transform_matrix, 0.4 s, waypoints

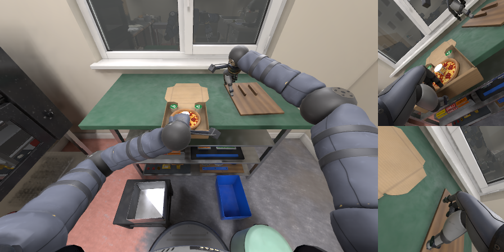R 758 -217 92, 1 -25 -97, 100 6 0, 72, tips 15 -12 123, 15 106 124, 6 44 74, -10 40 66, -22 39 60. L 485 17 43, 28 0 -96, -96 0 -28, 12, tips 15 -28 124, 15 -65 125, 7 -45 68, -10 -40 61, -22 -40 54. Base. Head 0 46. Camera 131 0 442, 70 0 -72, 0 -100 0
right matrix: -0.055 0.998 0.014 0.758 0.966 0.057 -0.253 -0.217 -0.253 0.000 -0.967 0.092; gripper: 0.072; thumb: 0.015 -0.012 0.123; index: 0.015 0.106 0.124; middle: 0.006 0.044 0.074; ring: -0.010 0.040 0.066; little: -0.022 0.039 0.060
left matrix: 0.004 -0.961 0.277 0.485 -1.000 -0.003 0.003 0.017 -0.002 -0.277 -0.961 0.043; gripper: 0.012; thumb: 0.015 -0.028 0.124; index: 0.015 -0.065 0.125; middle: 0.007 -0.045 0.068; ring: -0.010 -0.040 0.061; little: -0.022 -0.040 0.054
base: 0.000 0.000 0.000
head: 0.000 0.800

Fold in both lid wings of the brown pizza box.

right matrix: -0.055 0.998 0.014 0.758 0.966 0.057 -0.253 -0.217 -0.253 -0.001 -0.967 0.092; thumb: 0.014 -0.012 0.123; index: 0.015 0.106 0.123; middle: 0.006 0.044 0.075; ring: -0.010 0.040 0.065; little: -0.021 0.039 0.060
left matrix: -0.005 -0.951 0.310 0.484 -1.000 0.005 0.001 0.017 -0.002 -0.310 -0.951 0.053; gripper: 0.011; middle: 0.006 -0.043 0.074; ring: -0.010 -0.040 0.063; little: -0.021 -0.040 0.059
